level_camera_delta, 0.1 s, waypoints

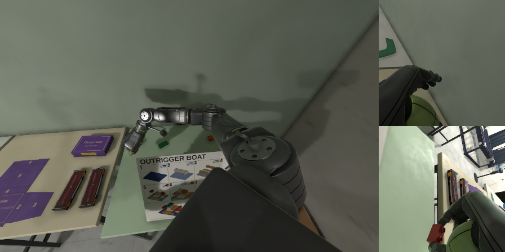R -284 586 388, -34 93 17, -44 1 -90, 16, tips 15 24 124, 15 65 125, 6 45 62, -10 43 56, -22 42 51. L -526 133 149, 23 37 90, 97 -4 -23, 96, tips 15 12 123, 21 -106 124, 4 -106 125, -13 -107 122, -28 -104 102. Base. Head -50 46. Camera 689, 0 72 69, 100 0 0

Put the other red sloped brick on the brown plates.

R569453572499545500484t501517496i502484495m500499500r500500500l501499500 L500500500 B500500500 E504500
